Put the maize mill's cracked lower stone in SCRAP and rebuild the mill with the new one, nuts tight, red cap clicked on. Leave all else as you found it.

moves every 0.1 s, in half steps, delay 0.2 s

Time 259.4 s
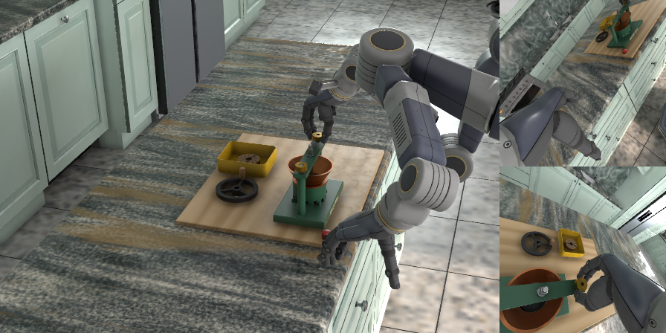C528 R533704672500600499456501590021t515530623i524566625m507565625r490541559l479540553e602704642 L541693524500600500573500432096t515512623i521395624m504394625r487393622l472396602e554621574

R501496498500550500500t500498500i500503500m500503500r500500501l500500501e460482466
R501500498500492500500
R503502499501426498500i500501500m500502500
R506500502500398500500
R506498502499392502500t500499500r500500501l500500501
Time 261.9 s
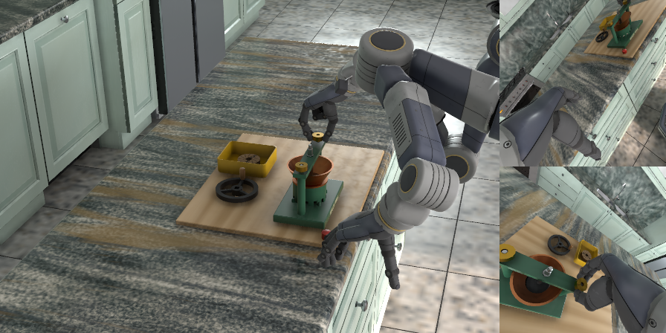C528 R533704672500600499422501563020t516531624i523566625m506567625r491540559l479540553e607706644 L541693523500600500573500432096t515512623i521395624m504394625r487393622l472396602e554621574

R503498499502578501500t500501500i500501500m500501500r500499501l500499501
R503498499502562501500t500499500i500502500m500502500
R502498501500554500500t500497500i500503500m500503500r500500501e458482470
R504498502498506499500r500500501e490496466
R503500499498438499500i500502500m500501500
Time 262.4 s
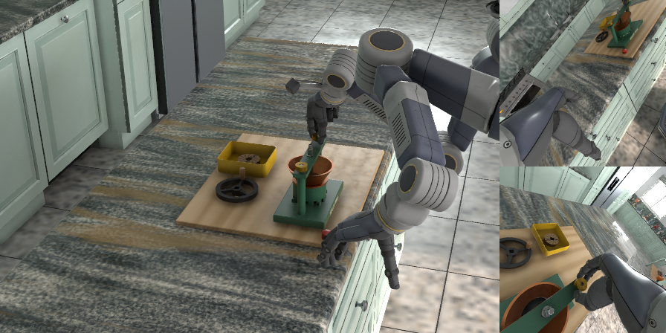C528 R533704672500600500489500599024t515529624i524568626m506569625r491539559l478539553e595702639 L541693524500600500573500432096t515512623i521395624m504394625r487393622l472396602e554621574

R504500502500400500500
R506498502502392501500t500498500r500500502l500500502
R506498502499392502500t500497500
R504500502499392502500r499501504l500501504
R502498501499392502500r499501504l500500503
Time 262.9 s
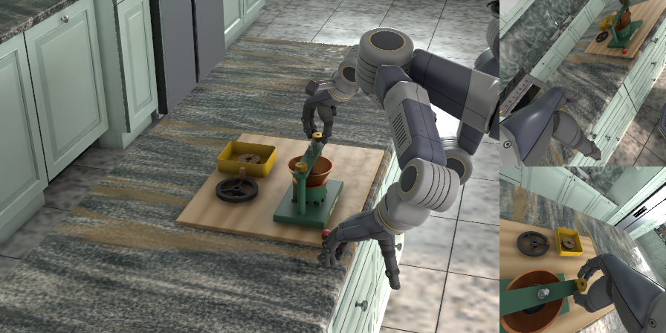C528 R534704672501600499429501570028t515527624i524570625m506570625r491539560l478539554e607706641 L542693524500600500573500432096t515512623i521395624m504394625r487393622l472396602e554621574

R502498501499392502500
R502498501499392502500t500499501r500500502l500500502
R502498501499392502500t500500501i500498500m500498500r500500502l501500502
R501498503499404502500t500504500i500495500m500495500
R501498503500424500500t500505500i500495500
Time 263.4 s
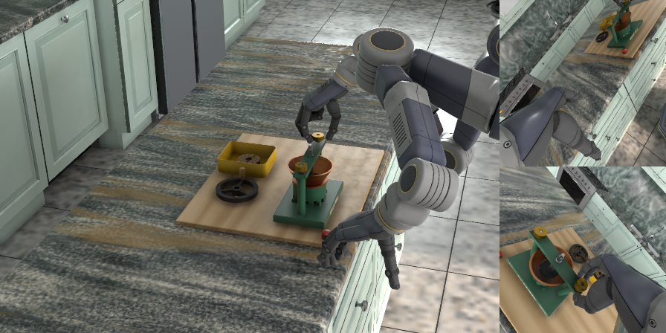C528 R534704673501600500403501475031t515524624i524570625m506570625r490540565l478539559e601703650 L541693524500600500573500432096t515512623i521395624m504394625r487393622l472396602e554621574

R500498500500434500500t500505500i500495500m500495500e475476546
R503498499500446500500t500502499i500498499m500499499e494480556
R504498500500472500500t501505499i499497499m500498499r500500498l500500498
Rt501509497i499495498m500496498r500500497
R505498498t501509497i499493498r500500497l501500497
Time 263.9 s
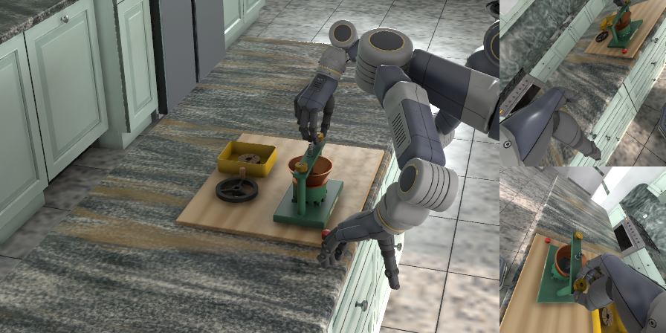C528 R533704673501600500438501421023t515529624i524567626m506566625r490540566l479539560e596698662 L541693524500600500573500432096t515512623i521395624m504394625r487393622l472396602e554621574

Rt501509497i499492498m500494498r500500497
R505498498500518500500r500500497l501501498
R505498498500562500500r500500497l500500498
R505498498502596501500r500500497l500500498
R506498496502608501500t502509498l500500498
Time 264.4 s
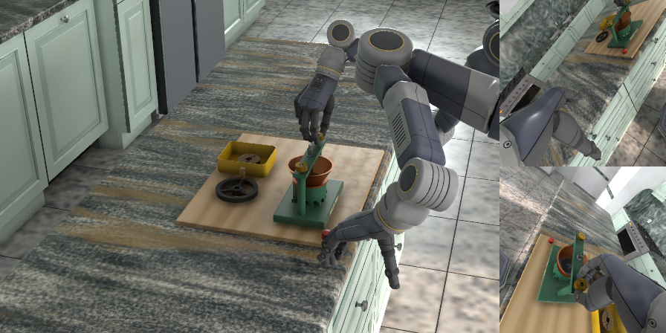C528 R533704673501600500431500428020t514531623i524566625m506565625r490540562l479540556e599700659 L541693524500600500573499432096t515512623i521395624m504394625r487393622l472396602e554621574

R503498497500612500500r500501497l500501498
R503498497500612500500
R503498497500612500500r500501498l500501498
R503498497500612500500
R503498497502610501500
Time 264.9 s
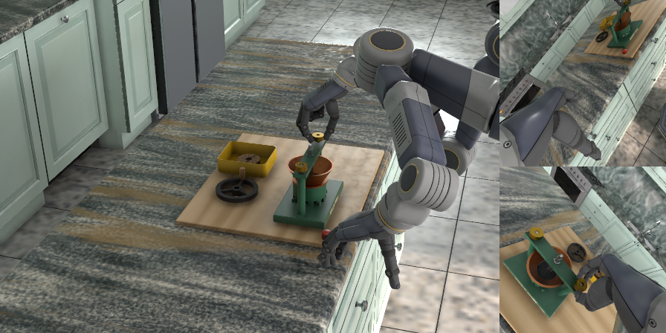C528 R533704673501600499402501521020t514531623i524566625m506566625r490541558l478541553e609707646 L541693524500600500573500432096t515512623i521395624m504394625r487393622l472396602e554621574

R503498497502610501500t503509498r500501499l500501499
R502498496502604501500t502505499i499496499m500496499
R501496498502584501500t500501500i500499500m500499500r500500501l500500501
R503496499502566501500t500499500i500501500m500502500r500499501l500499501
R503496499502560501500t500498500i500503500m500503500e458480476
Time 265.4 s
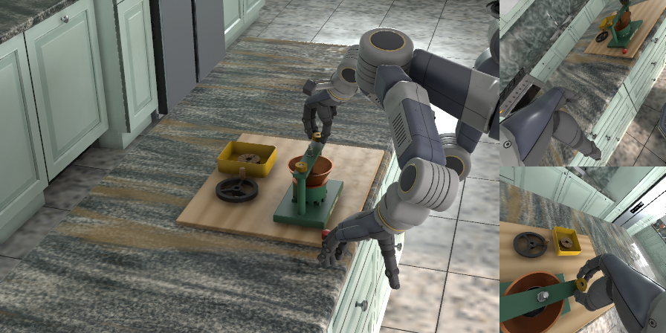C528 R533704672500600499464501593021t515531624i524566625m506565625r490542556l478542551e600704642 L541693524500600500573500432096t515512623i521395624m504394625r487393622l472396602e554621574

R501498498502520501500t500497500i500503500m500504500e482492465
R501500498500450500500m500502500
R506500502500406500500t500498500m500501500r500500501l501500501
R507498503500394500500r500500502
R506498502500392500500l500500502
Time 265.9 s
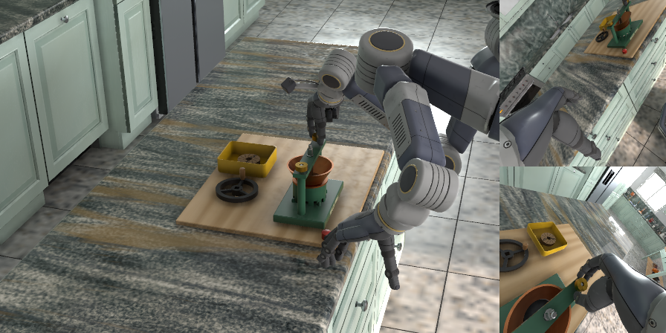C528 R533704672500600499467501594028t514527624i524570626m506569625r490541557l478541552e602705639 L541693523500600500573500432096t515512623i521395624m504394625r487393622l472396602e554621574

R504498502499392502500t501498500r500500503
R502498501499392502500r500500504
R502498501499392502500l500500502
R502498501499392502500
R502498501499390502500r500500502
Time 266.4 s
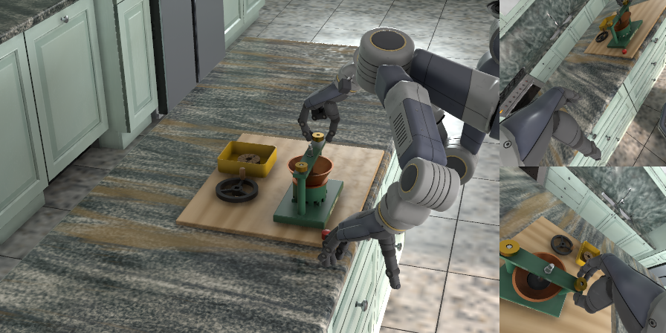C528 R534704673501600500402501520030t515525624i524570626m506569625r490541562l478541554e606706645 L541693524500600500573500432096t515512623i521395624m504394625r487393622l472396602e554621574

R501498503499400502500t500504501i499494500m500495500r500499503l501498504
R501498503499420502500
R501498498500434500500t500504500i500494500m500499500
R503498499500454500500i500498499m500499499e497482550
R504498500500518500500t501505499i499497499m500497499r500501499l500500499
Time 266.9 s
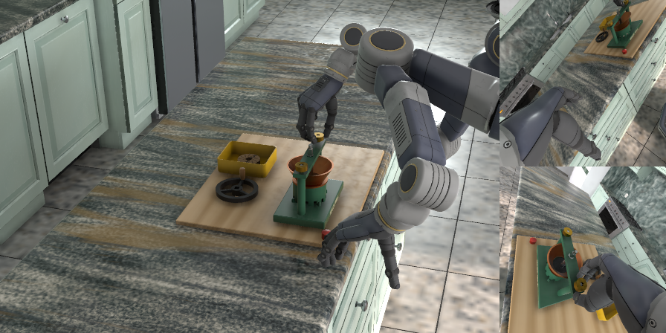C528 R533704673500600500424500435024t515528625i524566626m506567626r490540566l479539559e596699657 L541693524500600500573500432096t515512623i521395624m504394625r487393622l472396602e554621574

R507500499500580500500t501511497i499495498m500495498r500500497l501500497
R504498495500604500500t501510497i499493498m500494498
R503498497500608500500t501510497i499493498m500492498r500500497l501501497
R503498499502610501500r500500497l501500497
R503498499503610499500l500500498
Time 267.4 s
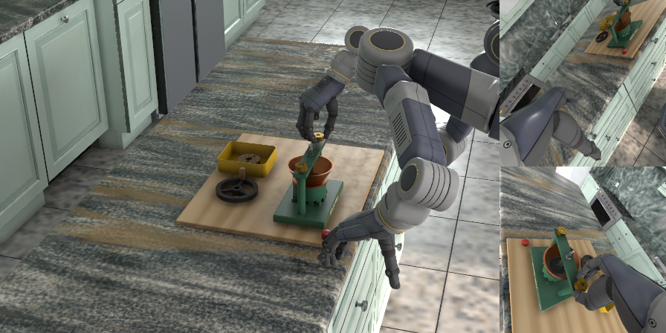C528 R534704673501600499403501477020t515531624i524565625m506567625r491540563l479539557e606705651 L542693523500600500573500432096t515512623i521395624m504394625r487393622l472396602e554621574

R503498499500608500500r499500497l500500498
R503498499500608500500l500500498
R503498499501608498500r500501497l500501498
R503498499503604499500t500506498i499496499m500495498r500500499
R503498499502586501500t500502500i500499500m500499500r500500501l500500501
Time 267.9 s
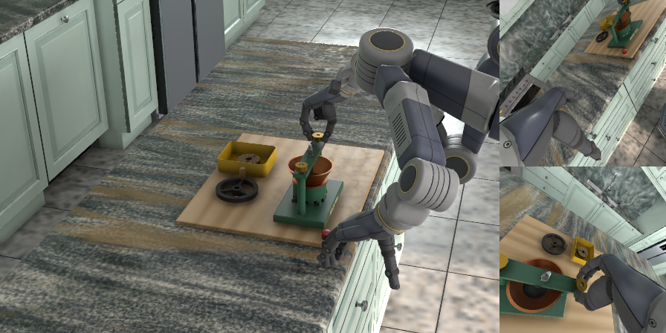C528 R533704672500600499431501572020t516531624i524565625m507566625r490540559l479539553e606706643 L541693523500600500573500432096t515512623i521395624m504394625r487393622l472396602e554621574

R503498499500566500500t500499500i500501500m500501500
R502496501500558500500t500498500i500502500m500502500e457480484
R503498499500530500500t500497500i500503500m500503500e475488466
R503500499500464500500i500503500m500503500
R504500500500412500500
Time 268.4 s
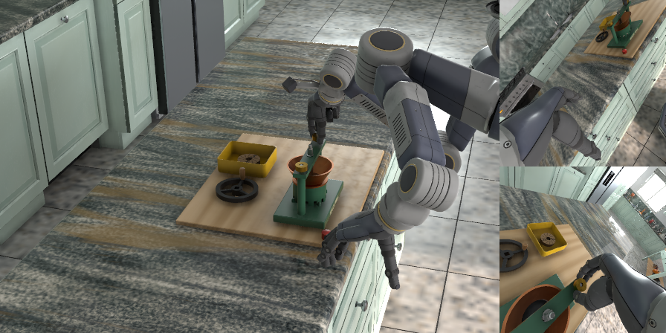C528 R533704672499600500493500600024t516528624i524567625m507568626r490540559l478540554e596702638 L541693524500600500573500432096t515512623i521395624m504394625r487393622l472396602e554621574

R506498500500394500500t500498500r500500501l501500501
R506498502500392500500r500500503l500500502
R504500502499392502500t500498500r500501503
R502500501499392502500i499500500r500501503l500500502
R500498500499392502500r500500502
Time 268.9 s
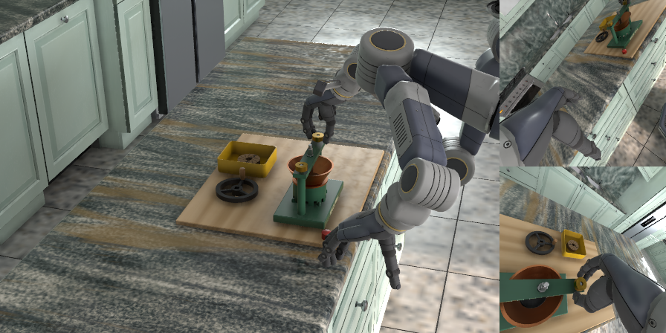C528 R534704672501600499421501561030t516526624i524570625m507570626r490540561l479540555e608707642 L542693524500600500573500432096t515512623i521395624m504394625r487393622l472396602e554621574

R501496503499392502500r500500502l500500502
R501498503499390502500t500499500r500500502
R501498503500398500500t500504501i500495500m499494500r500500502l501500503
R502498501500416500500
R502498501499430502500t500504500i500495500m500494500
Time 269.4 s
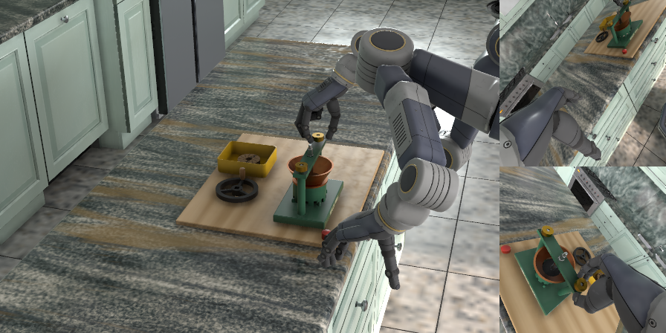C528 R533704673501600500407501463031t515525624i523570625m507570626r490540565l478540558e600702652 L541693524500600500573500432096t515512623i521395624m504394625r487393622l472396602e554621574

R503498499499444502500i500498499m500499499e490478552
R505498498500504500500t500505498i500496499m500498498r500500499l500500499
R507500499501572498500t500510497i499496499m500496498r500500497l500500497e541528478
R506498496500604500500t501510497i499494498m500494498
R503498497500608500500i499493498m500493498r500500497l501500497
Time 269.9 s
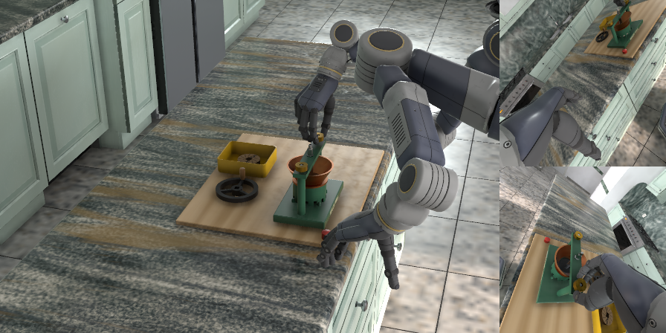C528 R533704673501600500423501437022t515530624i524567625m506566625r490540565l479540559e601701657 L541693524500600500573499432096t515512623i521395624m504394625r487393622l472396602e554621574

R503498497500610500500t503509498r500500497l501500498
R503498497500610500500l500500498
R503498497502608501500r500500497l500500498
R503498497502610501500l500500498
R502498496500610500500r500500497l500501498
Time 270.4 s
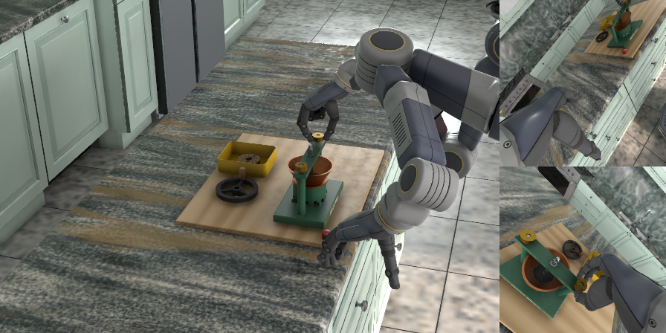C528 R533704673501600499406501534020t515531624i524566625m506565625r491540561l479540555e609707646 L541693524500600500573500432096t515512623i521395624m504394625r487393622l472396602e554621574

R501498498501608498500t502507498i499494499m500495498
R501498498503590499500t501503499i499498499m500498499r500501500l501500500
R501498498503570499500t499500500i500501500m500501500r500500502l500499501
R501496498500560500500t500499500i500502500m500503500
R501496498500540500500t500497500i500504500m500504500e468486461
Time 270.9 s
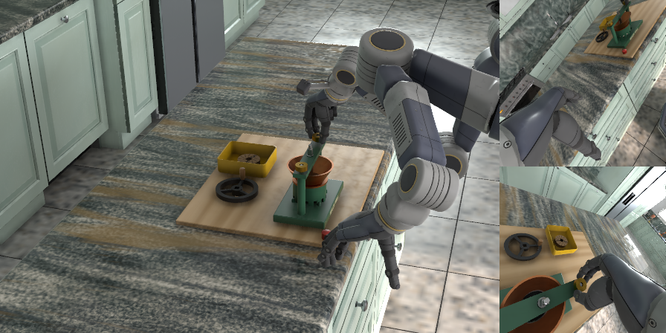C528 R533704672500600499472500596021t515530624i524567625m506565625r491540558l479540553e599703642 L541693524500600500573500432096t515512623i521395624m504394625r487393622l472396602e554621574

R503498499500478500500
R503500499500418500500i500501500
R506500502500396500500t500498500r500500501l500500502
R506500502500392500500t500498500r500500503l500500503
R506498502499392502500l500500503
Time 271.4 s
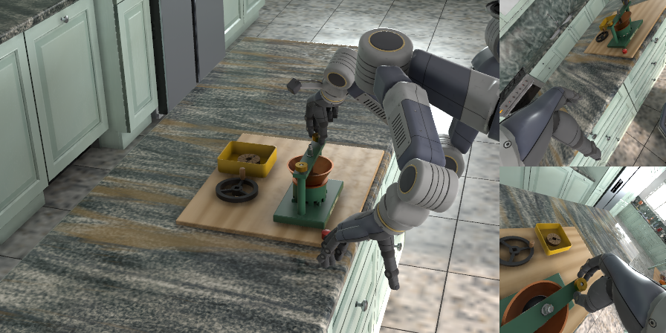C528 R533704672501600499456501590028t515527624i524570625m506570625r491540560l479539554e604705640 L541693523500600500573500432096t515512623i521395624m504394625r487393622l472396602e554621574

R502498501499392502500t501498500r499501503l501499502
R502498501499392502500r499500502l500500502
R502498501499392502500r500500502l500500502
R501498503499390502500
R503498503499396502500t500504500i499495500m500495500r500500502
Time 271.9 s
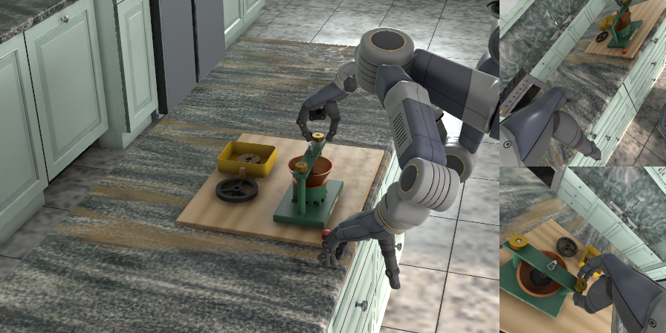C528 R534704672501600500400501508031t515524624i524570625m506570625r490540564l478539558e605705647 L541693523500600500573500432096t515512623i521395624m504394625r487393622l472396602e554621574

R502498501499412502500
R500498500500428500500i500495500m500498500
R503498499500436500500t500503501i500501500m500501500e481476551
R504498500500456500500e499484549
Rt500501499i500498499m500498499
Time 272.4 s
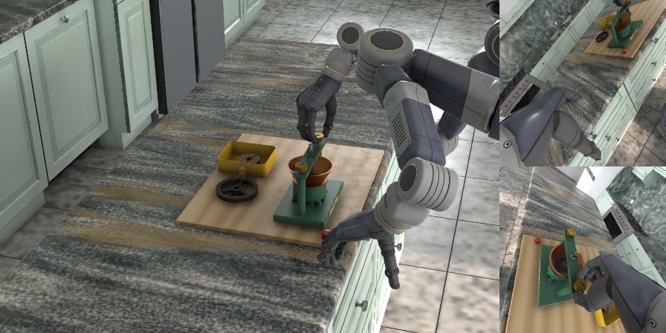C528 R533704673501600500429500430024t515528624i524566626m506567625r490540566l478539559e596698660 L541693524500600500573500432096t515512623i521395624m504394625r487393622l472396602e554621574

Rt500505498i499494499m500495499r500501498l501500499
Rt500508497i499492498m500493498r500500497l501500497
Rt500509498m500493498r500500497
R503500499500534500500r500500497l501500497
R503500497500578500500t501509498r500500497
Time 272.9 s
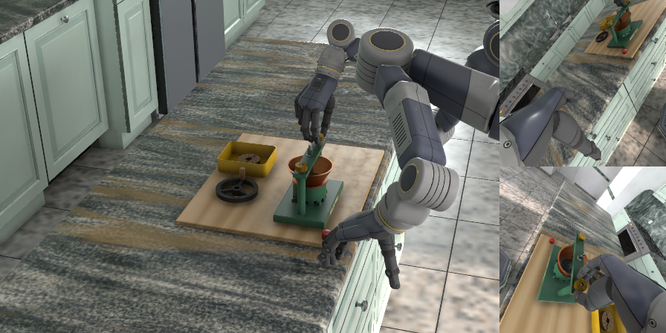C528 R533704673501600500439500421021t515530624i524566625m506566625r490540564l479539557e596698662 L541693523500600500573500432096t515512623i521395624m504394625r487393622l472396602e554621574

R505498498502602501500r500500497l500501498
R503498497502608501500r500500497l500500498
R503500499500608500500
R503500499500608500500i499494499r500501497l500501498
R503500499500608500500
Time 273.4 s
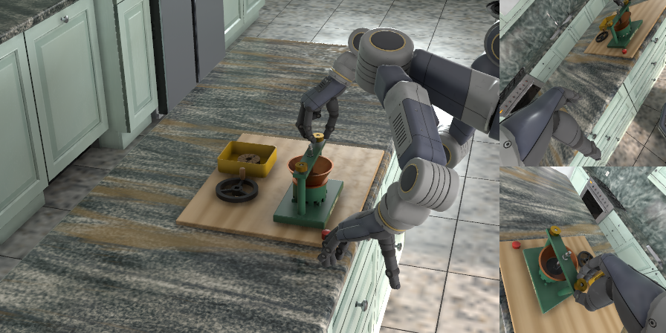C528 R533704673501600500401501490021t515530624i524565625m507566625r490540560l479540554e607706650 L541693523500600500573500432096t515512623i521395624m504394625r487393622l472396602e554621574

R503500499500608500500
R503500499501608498500
R503500499501608498500t502507498r500501499l500501499
R503498499502594501500t501503499i500497499m500498499
R503498499502572501500t499500500i500501500m500501500r500499500l500500501
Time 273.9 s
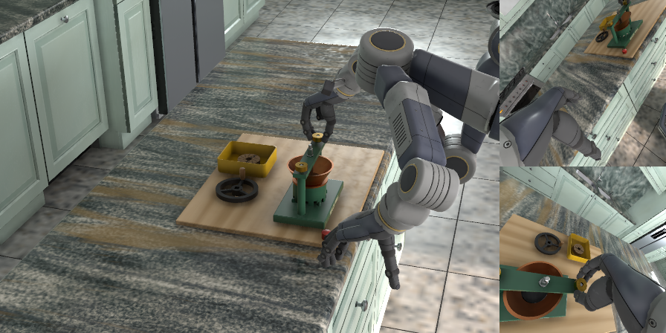C528 R533704672500600499440501580021t515530624i524565625m507566625r490541557l479541552e604705643 L541693523500600500573500432096t515512623i521395624m504394625r487393622l472396602e554621574

R502498501500560500500t499499500i500502500m500502500r500499501l500499501
R502498501500550500500t500497500i499503500m500503500e460480466
R503498499500494500500t500497500i500503500m500503500e498500467
R503500497498428499500m500502500e541520495
R506500502500396500500r500500501l501500501
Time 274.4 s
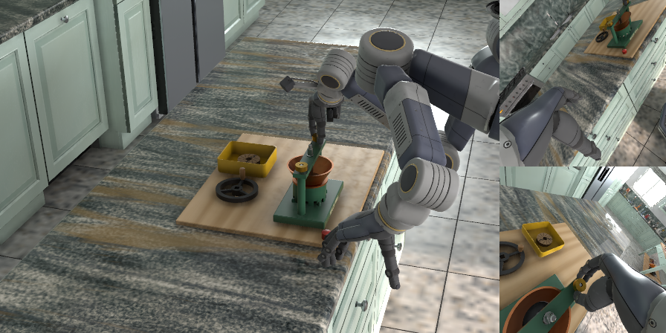C528 R533704672500600500493500600026t515527624i524568625m507569625r491541558l478541552e597702638 L541693524500600500573500432096t515512623i521395624m504394625r487393622l472396602e554621574

R505498504500390500500t500498500r500500502l501498502
R504498502500392500500r499501504l501498503
R502498501499392502500r499501504
R502498501499392502500r500500504l500500502
R501498503499392502500r500500502l500500502
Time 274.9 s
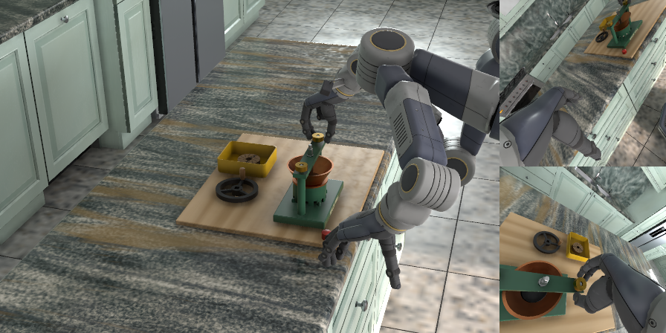C528 R534704672502600499414502551030t515525624i524570626m507570625r490541561l479539555e607707642 L542693524500600500573500432096t515512623i521395624m504394625r487393622l472396602e554621574

R501498503499392502500r500500502
R501498503499394502500t500502501i499496500m500496500r500499503l500500503
R501498503499408502500t500504501i499494500m500495500
R502498501499426502500i500494500m500495500
R503498499500434500500t500501500i500498500m500499500e481474551
